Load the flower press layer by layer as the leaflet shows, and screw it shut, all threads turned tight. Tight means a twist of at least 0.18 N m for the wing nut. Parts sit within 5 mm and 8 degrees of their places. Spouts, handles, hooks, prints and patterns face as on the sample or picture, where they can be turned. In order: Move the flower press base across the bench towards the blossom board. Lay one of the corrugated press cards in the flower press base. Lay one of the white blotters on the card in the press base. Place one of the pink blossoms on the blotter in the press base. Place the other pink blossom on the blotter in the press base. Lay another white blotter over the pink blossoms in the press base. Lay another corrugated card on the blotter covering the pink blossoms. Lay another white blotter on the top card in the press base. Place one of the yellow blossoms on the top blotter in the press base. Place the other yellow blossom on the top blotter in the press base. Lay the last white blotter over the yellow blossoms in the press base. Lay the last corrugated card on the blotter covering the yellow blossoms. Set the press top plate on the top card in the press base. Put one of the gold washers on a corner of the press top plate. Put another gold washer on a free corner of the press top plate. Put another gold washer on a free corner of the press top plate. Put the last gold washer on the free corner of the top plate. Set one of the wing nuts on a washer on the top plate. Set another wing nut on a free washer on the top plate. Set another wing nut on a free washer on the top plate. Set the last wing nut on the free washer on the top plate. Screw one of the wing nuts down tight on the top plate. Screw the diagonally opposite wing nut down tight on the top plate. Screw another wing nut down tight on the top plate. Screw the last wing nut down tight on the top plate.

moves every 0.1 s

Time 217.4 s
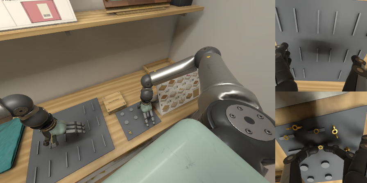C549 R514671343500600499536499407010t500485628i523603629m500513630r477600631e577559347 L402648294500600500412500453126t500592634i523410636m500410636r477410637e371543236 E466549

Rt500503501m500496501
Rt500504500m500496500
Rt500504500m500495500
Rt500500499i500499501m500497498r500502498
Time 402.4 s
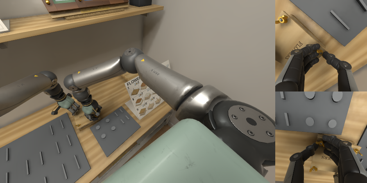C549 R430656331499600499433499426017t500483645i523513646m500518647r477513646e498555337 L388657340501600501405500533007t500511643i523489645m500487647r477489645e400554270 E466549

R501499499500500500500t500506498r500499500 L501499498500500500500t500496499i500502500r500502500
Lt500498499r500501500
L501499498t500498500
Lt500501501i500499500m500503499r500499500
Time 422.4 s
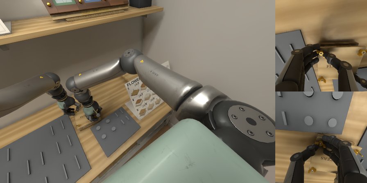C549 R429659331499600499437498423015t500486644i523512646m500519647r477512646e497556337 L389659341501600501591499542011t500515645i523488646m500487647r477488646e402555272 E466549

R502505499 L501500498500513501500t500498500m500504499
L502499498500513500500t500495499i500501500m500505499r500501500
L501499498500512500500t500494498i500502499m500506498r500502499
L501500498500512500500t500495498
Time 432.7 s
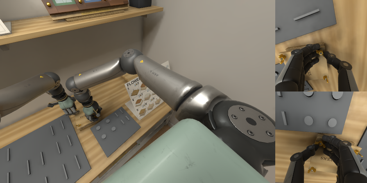C549 R429659331498600499437498423015t500485644i523512646m500519647r477512646e497556337 L388659341501600501468499595014t500516645i523488646m500484647r477488646e402555272 E466549

L501499498500505501500
L501500499500508500500
L501500499500511500500e504505502
L501499498500510500500
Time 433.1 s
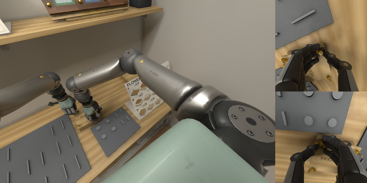C549 R429659331498600499437498423015t500485644i523512646m500519647r477512646e497556337 L389659341500600501479499598015t500516646i523488646m500484648r477488646e402555272 E466549

L501500498500507500500
L501500499500506500500
L501499498500505500500
L501500498500505500500t500497499
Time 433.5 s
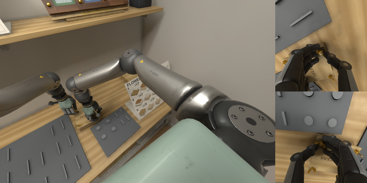C549 R429660331498600499437498423015t500485644i523512646m500519647r477512646e497556337 L389659341500600501487499599015t500516646i523488646m500484648r477488646e402555272 E466549

L501500499500505500500
L501500499500505500500
L501500498500505500500
L501500498500505500500
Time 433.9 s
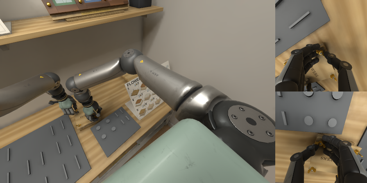C549 R429660331498600499437498423015t500485644i523512646m500519647r477512646e497556337 L389659341501600501494499600015t500517646i523488646m500484647r477488646e402555272 E466549

L501500499500505500500e504507503
L501500499500506501500e504508502
L501500498500506501500t500495498
L501499499500499500500
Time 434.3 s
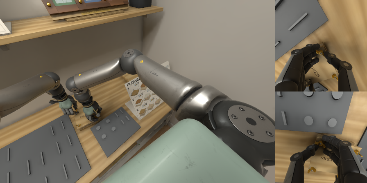C549 R429660331498600499437498423015t500485644i523512646m500519647r477512646e497556337 L389659341500600501499499600016t500517646i523488646m500483648r477488646e402556272 E466549

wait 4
Lt500494498i500501500m500505498r500501500
Lt500493498
hold
L501499498500501500500
Lt500495498
hold
L501500498500501500500t500496499i500499500m500505499r500499500
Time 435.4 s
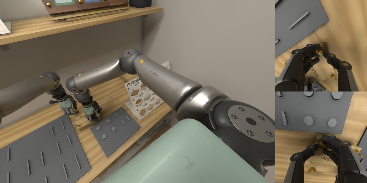C549 R429660331499600499437498423015t500485644i523512646m500519647r477512646e497556336 L389659341500600501495499600015t500516646i523489646m500483647r477489646e402556272 E466549

L501502499500498500500
L501504499500496500500
L501505498500497500500
L501505498
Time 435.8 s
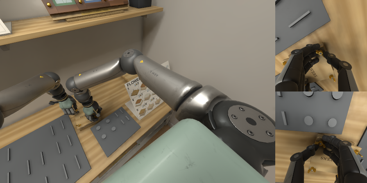C549 R429660331498600499437498423015t500485644i523512646m500519647r477512646e497557337 L388659342501600502490499599014t500515645i523488646m500483647r477488646e402557273 E466549

hold
hold
hold
R503492499501485499500t500503499m500498500 L501504498
R504484499501473499500t500501500m500499500 L501505498
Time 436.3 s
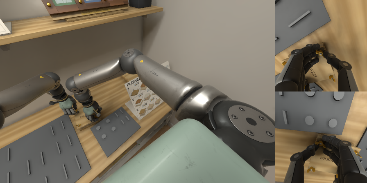C549 R429658331499600499444499417015t500486644i523512646m500519648r477512646e497555337 L388659342501600501489499599014t500515645i523488646m500483647r477488646e402557273 E466549

R503483499501478500500t500499500m500499499
R502486498500489500500i500501500r500501500
R498491498500494500500m500499500r500502501
R495496498500494500500t500499501i500502501m500498500 L501504498
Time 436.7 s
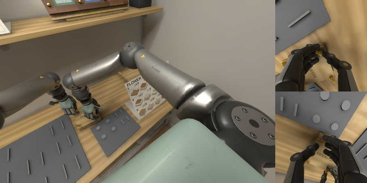C549 R429653331499600499464499407015t500485644i523513646m500518647r477513646e497550337 L388660342501600501489499599014t500515645i523488646m500483647r477488646e402558273 E466549

R494499497500494500500t500499501m500497500 L501505498
R494499497500495500500r500501500
hold
hold
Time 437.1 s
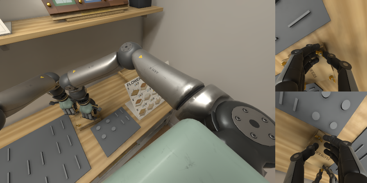C549 R427652330499600499470499404013t500484645i523514647m500515647r477514647e495550336 L388660342501600501489499599014t500515645i523488646m500483647r477488646e403558273 E466549

R500500500
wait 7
R500500500
hold
hold
hold
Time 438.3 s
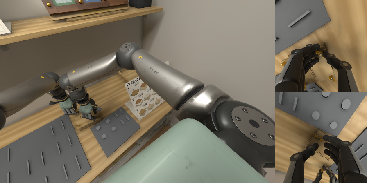C549 R427652330499600499470499405013t500484645i523514647m500515647r477514646e495550335 L388660342501600501489499599014t500515645i523488646m500483647r477488646e403558273 E466549

R506502501500487500500
R510505502500476499500
R508508502500483499500
R503509501500494500500
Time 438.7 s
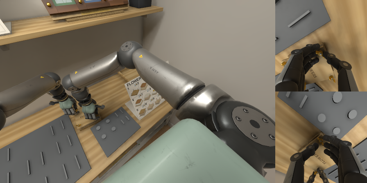C549 R429655331500600499492499400013t500484645i523514647m500515647r477514646e496549336 L388660342501600501489499599014t500515645i523488646m500483647r477488646e403558273 E466549

R501510500
R500510500500504500500
R500506499500524501500e500509501
R500501499500542501500e502510502
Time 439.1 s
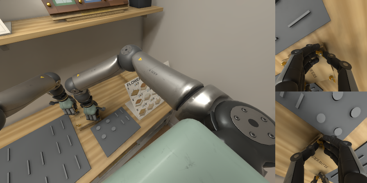C549 R430659331499600499478499402013t500484645i523514647m500515647r477514646e496552336 L388660342501600501489499599014t500515645i523488646m500483647r477488646e403558273 E466549

R501499500500532500500 Lt500497499
hold
hold
R501500500500500500500
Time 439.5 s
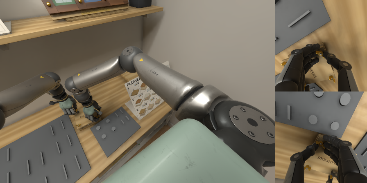C549 R430658331499600499452499412013t500484645i523514647m500515647r477514646e497554336 L388659342501600501489499599014t500515645i523488646m500483647r477488646e403558273 E466549

R501500500500501500500t500501500i500499500m500499500r500499500 Lt500496499i500501500m500505499
R501499499500505500500m500497499 Lr500501500
R501499499500510500500t500502499
R501499499500512500500m500496499
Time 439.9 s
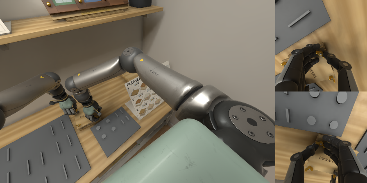C549 R430658331499600499443499418013t500484645i523513647m500515647r477513646e497555337 L388659342501600501489499599014t500515645i523489646m500483647r477489646e403558273 E466549

R500499499500512500500
R501500500500513500500t500503499m500495499 Lt500497499
R501500500500513500500t500504499 Li500499500r500499500
R501499500500510500500m500493498
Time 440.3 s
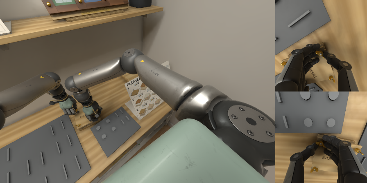C549 R430658331499600499430499428017t500483646i523513647m500518648r477513646e497556337 L388660342501600501490499599014t500515645i523489646m500484647r477489646e403558273 E466549

R501500500500497500500t500505498 Lm500504499
Rt500506498m500489497
Rt500506498m500488496
Rt500506498m500487496
Rt500507498m500486495
Rm500485495 Lt500495499i500501500m500505500r500501500
Rm500484494 Lt500493497i500502499m500506499r500502499
Rt500508498
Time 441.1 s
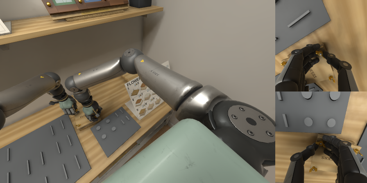C549 R430658331499600499434498425016t500484646i523513647m500518648r477513646e498556337 L389660342501600501490499599013t500514645i523489645m500483647r477490645e403558273 E466549

Rt500508497m500483493 Lt500494498i500501500r500501500
Rm500482493
Rt500508497m500481493 Lt500493498i500501500
Rt500509497m500480492 Lt500494498
R501500500501495500500t500507497i500501500m500481492r500501500
R502500500501478500500 Lt500495498i500499500
R502500501501461500500m500481492 Lm500505499
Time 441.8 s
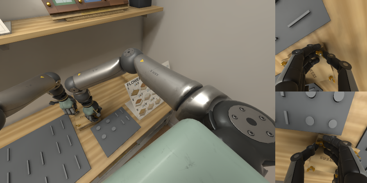C549 R430658331499600499440499420014t500484645i523513647m500516647r477514646e497555337 L388660342501600501489499599013t500514645i523490646m500483647r477490646e403558273 E466549

R501499501500454500500t500506497i500501500m500484493 Lt500496499r500499500
R501499501500453499500e492485494
R501500501501453500500t500502498m500490496 Lt500494498m500506499r500500499
R502500502501452500500t500500499m500493497 Li500501500r500501500
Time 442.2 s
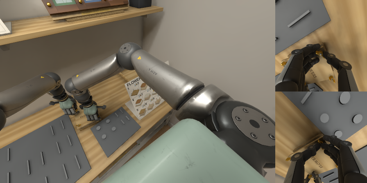C549 R430658331499600499513500401000t500489643i523514647m500507644r477514646e495549335 L389660342501600501490499599013t500515645i523489646m500484646r477489646e403558273 E466549

R502500502500452499500t500499500m500494498 L501505498
R502501503500452499500t500498501m500495498 Lt500493498
R502501503501453500500t500497502m500497499
R502501503501458500500t500496502m500498500e497495497 Lt500494498
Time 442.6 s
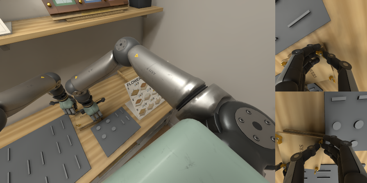C549 R430658331500600499574500433002t500487643i523514647m500507644r477514646e493544333 L388660342501600501489499599013t500515645i523490646m500484646r477490646e403558274 E466549

R501501502500475500500t500496502m500500501 Lt500495498i500499500r500499500
Rm500501501 Lm500505499
Rt500498501m500502501 Lt500496499m500505500
Rm500503502 Lt500495499
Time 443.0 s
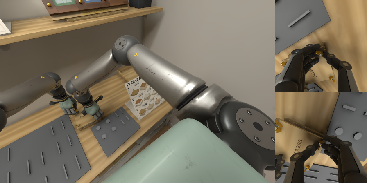C549 R430658331499600499587500451006t500484645i523514647m500508644r477514646e493543333 L388660342501600501489499599013t500515645i523489646m500484646r477489646e403558273 E466549

R501502502501499500500m500505502 Lt500493498i500501500m500506500r500501500
R501502502501495500500m500506503
R501502501500492500500m500506503 Lt500494498m500505499
R501502501500491500500m500507503 L501505498t500495498i500499500r500499500
